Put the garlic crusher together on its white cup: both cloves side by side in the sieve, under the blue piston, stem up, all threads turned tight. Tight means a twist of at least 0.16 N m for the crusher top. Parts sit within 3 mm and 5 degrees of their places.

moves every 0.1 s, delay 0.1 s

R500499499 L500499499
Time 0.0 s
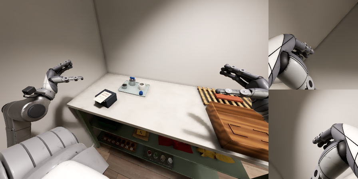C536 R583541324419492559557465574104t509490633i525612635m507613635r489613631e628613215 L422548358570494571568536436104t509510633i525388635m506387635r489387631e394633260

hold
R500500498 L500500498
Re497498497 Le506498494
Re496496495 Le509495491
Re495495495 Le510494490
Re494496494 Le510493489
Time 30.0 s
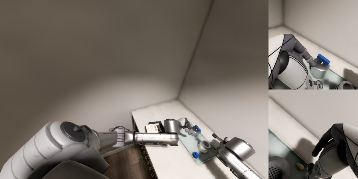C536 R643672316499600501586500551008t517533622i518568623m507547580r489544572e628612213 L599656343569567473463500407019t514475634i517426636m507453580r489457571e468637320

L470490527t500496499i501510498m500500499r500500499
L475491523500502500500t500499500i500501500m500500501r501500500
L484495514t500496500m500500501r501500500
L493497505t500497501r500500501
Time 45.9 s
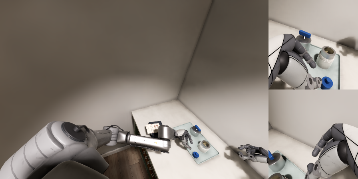C536 R654652305452570553574500567007t517534623i518568624m507546579r489543571e634600177 L595667319557567453437500422013t515470634i516429635m507453581r489457571e461638321

hold
hold
L498499499
R497499500 L497499500
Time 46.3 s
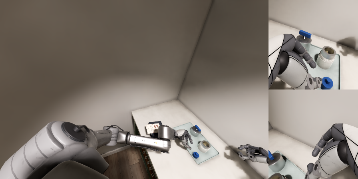C536 R653652305452570553574500567007t517534623i518568624m507546579r489543571e634600177 L595667319557567453437500422013t515470634i516429635m507453581r489457571e461638320

R496499501
L497499500
hold
hold
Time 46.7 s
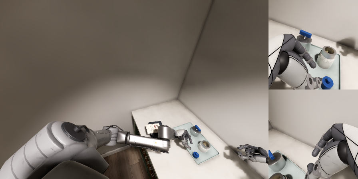C536 R653652305452570553574500567007t517534623i518568624m507546579r489543571e633601177 L594667319557567453437500422013t515470634i516429635m507453581r489457571e460638320

hold
L506508494
L514517488
L517521485e521507483
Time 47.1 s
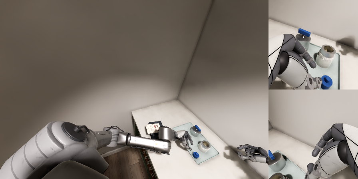C536 R653652305452570553574500567007t517534623i518568624m507546579r489543571e634601177 L598671317557567453437500423013t515470634i516429635m507453581r489457571e464640317

L517521484e521506482
L514517487
L509511491
L503505496
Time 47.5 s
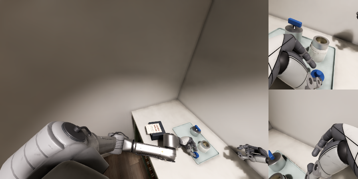C536 R653652305452570553574500567007t517534623i518568624m507546579r489543571e633601177 L604678312557567453437500423013t515470634i516429635m507453581r489457571e469642311

hold
hold
Lt500498500i500501500
Lt501495500i500504500
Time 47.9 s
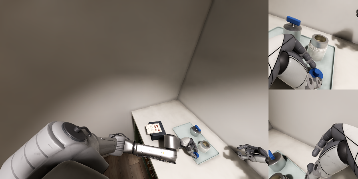C536 R653652305452570553574500567007t517534623i518568624m507546579r489543571e633601177 L604679311557567453437500422012t515470634i516430635m507453581r489457571e471643310

L499499499i500504500
Lt501496500i501505500
Lt501496500i500499500
hold
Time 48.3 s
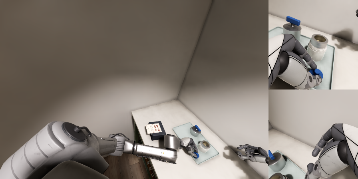C536 R653652305452570553574500567007t517534623i518568624m507546579r489543571e633601177 L604679311557567453437500422006t516465634i517433636m507453581r489457571e471643309

Lt500497499i500505499m500500499
Lt500494498i501510498m500500497r500500497
L499497500t500496498i501509498m500500496
L500488501m500500496r500500497
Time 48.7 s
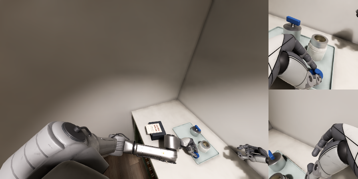C536 R653652305452570553574500567007t517534623i518568624m507546579r489543571e633601177 L604679311557567453437500422006t516465634i517433636m507453578r489456569e471643310

L503476503t500494498m500500497r500500497
L511465507500498500500t500493498m500500497r500500497
L517460511t500493498m500500497r500499497e520486517
L517466511500498500500e520486516
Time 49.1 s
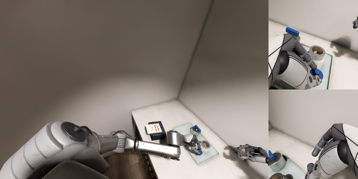C536 R653652305452570553574500567007t517534623i518568624m507546579r489543571e633601177 L609666314558567454438500421006t516466634i517434636m507453574r489456565e475639315

L513475509i501507498m500500497r500499498e516489511
L506486504m500500497r500499498e510494505
Lr500499498e504498502
L498499500m500499498r500499498
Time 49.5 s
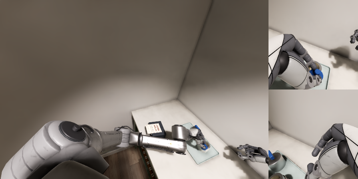C536 R653652305452570553574500567007t517534623i518568624m507546579r489543571e633601177 L613659316559567455439500421006t516466634i517434636m507453571r489455563e479636318

hold
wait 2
L499499500
L499499500
L499499500
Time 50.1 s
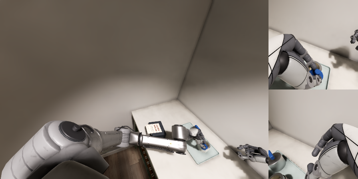C536 R653652305452570553574500567007t517534623i518568624m507546579r489543571e633601177 L613660317559567455439500421007t516466634i517434636m507452569r489454561e479636318

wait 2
L507499505
L515500510
L518500512t500492498i501508497
L518501512t501490498i502510497m500500499
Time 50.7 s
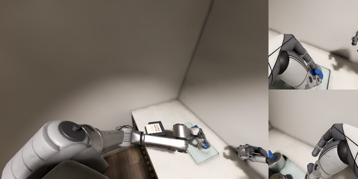C536 R653652305452570553574500567007t517534623i518568624m507546579r489543571e633601177 L618660320559567455439500421007t516466634i517434636m507452569r489454561e485634319

L513503509t501489497i502511497r500499499e516492502
L507506505t501487496i502512496e511495500
L502508502t501487496i501513496e506499497
L499510501t501487496e504501495
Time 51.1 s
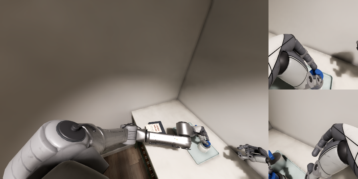C536 R653652305452570553574500567007t517534623i518568624m507546579r489543571e633601177 L623663323559567455439500421007t516466634i517434636m507452568r489453561e489632319

L498511500t501487496i502513496e503502494
L498510499500499500500t501487496m500499499e503502495
L499505499t501487496
L499501500t501487496
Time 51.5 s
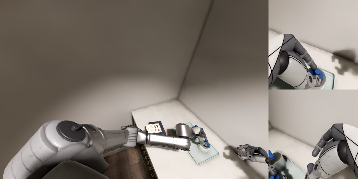C536 R653652305452570553574500567007t517534623i518568624m507546579r489543571e633601177 L623667323559567455440500420007t516466634i517434636m507451568r489453560e489633317

Lt501487496
Lt501486496i502514495
Lt501486496
Rt499496503i500505504m499500505r500500501 Lt501486496
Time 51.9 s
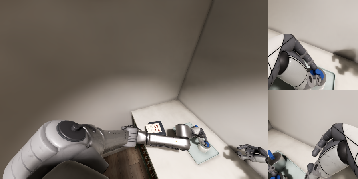C536 R653652305452570553574500567007t517534623i518568624m507546579r489543571e633601177 L623667323559567455440500420007t516466634i517434636m507451568r489453560e490633317

Rt497485510i498519511m499504522r500498514 Lt501485495
Rt494469512i503533512m497527546r498511542 Lt501485495
Rt494465507i506535505m499552548r497542556 Lt501485495
Rt495472500i506519500m499559529r498568541 Lt501485496
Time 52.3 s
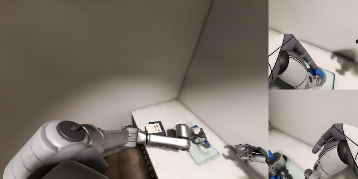C536 R653652305452570553574500567051t512511635i518597637m504560618r488546603e633601177 L623667323559567455440500420007t516466634i517435635m507451568r489453560e490633317

Ri505510498m502534510r500557516 Lt501485496
Rm502518500r502524501 Lt501485496
Rr502509499 Lt501485495
Lt501486495
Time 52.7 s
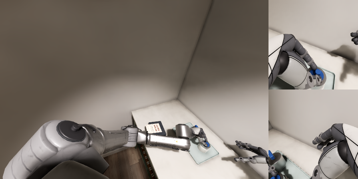C536 R653652305452570553574500567104t509490633i525611635m506610636r488608632e633601177 L624667323559567455440500420007t516466634i517435635m507451568r489453560e490633317

Lt501490497i501509497m499501503r500501502
Lt500498499i500500499m499500505r500503507
Lt499504500i499494500m499502510r500501507
Lt499505500i499494500m500501505r500501506
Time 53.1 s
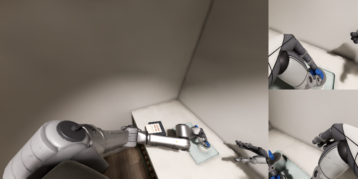C536 R653652305452570553574500567104t509490633i525611635m507612636r489613632e633601177 L623667323559567455440500420007t516466634i517434635m507452571r489456565e490633317

Li499494501m500500503r500501505
R497499502499498499500t500503501i500499500m500499500r500499499 L497498501t499505501m500500502
R492499511497489496500t501507501i500496500m500495500r500495499 L488490506500499499500t499509501i500496500
R487499521494480492500t502510501i500493500m500492500r500492500 L479485510500495498500t498512500i500494499m500500502
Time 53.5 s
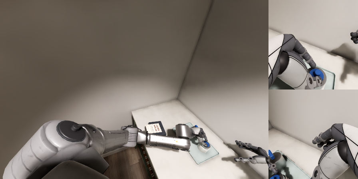C536 R652652305452570552574500568104t509491633i525610635m507612635r489612632e634600178 L623667324559567455440500420013t515469634i516428636m507453576r489456571e489633317

R485498527492475490500t502510500i500494499m500490500r500491500 L473496506498485495500t498510500i500491500m500500502
R483498529492473488500t500502499m500495500 L471512498495474492500t499508500i500490500m500500502e482541425
R481497528494471487500t500502500i500500499m500495500r500495500 L473521493495469490500t499508500i500489500e489537409
R480498526495471487500t500502500i500498500m500496500r500497500 L478522490497472491500t499509500i500489500m500500501e496522422
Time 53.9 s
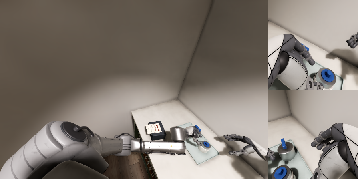C536 R646653316449583523541500591084t511501634i525601636m507602635r489602631e643586201 L612667326575560471464500407032t513483634i516417635m507453580r489457571e479647292

R480498527497471486500t500504500i500499500m500499500 L488515492499483494500t499510500i500490500e501509454
R480500529498471486500t500503500i500498500r500499500 L496506497
R480501530499472486500t500500499i500498500m500499500
R479500529501472486500t500502500i500499500m500498500
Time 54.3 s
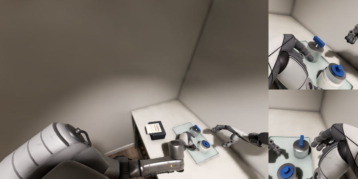C536 R638654328461592499498500600079t511505634i525599636m506600635r489599631e639587223 L608672325583554487484500401048t511493634i516405635m507453580r489457571e478649282

R479499526503471486500t500499500m500499500
R479499524505471486500m500499500
R480500524506472487500
R480501524507472488500
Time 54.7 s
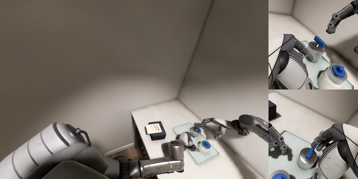C536 R630655339483598492455499589078t511504634i525598636m506598635r489599631e633587240 L608672325583554487484500401049t511494634i516405635m507453580r489457571e479649281

R481501523507474489500
R483501520507477491500
R489499511505486495500
R495498503
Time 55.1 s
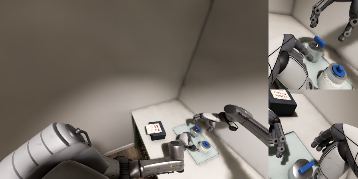C536 R624656349499600499426499567078t511504634i525598636m506598635r489599631e626587251 L609672324583554487484500401049t511494634i516405635m507453580r489457571e479649281

hold
hold
hold
hold
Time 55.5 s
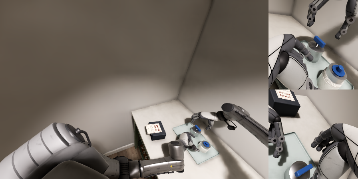C536 R624656349499600500425499566078t511504634i525598636m506598635r489599631e626587252 L608672325583554487484500401049t511494634i516405635m507453580r489457571e479649281

R499513499500500499500 L509506497e510496509
R499528498 L520512494e519492516
R500536498 L526516495e525489519
R500535499 L525517496e526487519
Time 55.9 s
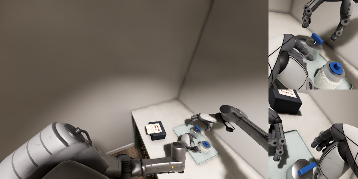C536 R624664349500600500425500566078t511504634i525598636m506598635r489599631e622592254 L615676323583554487484500401049t511494634i516405635m507453580r489457571e485646286

R499528499 L519513496e522488517
R498518499 L512508497e517489514
R497508498 L505503498e510493509
R497501498
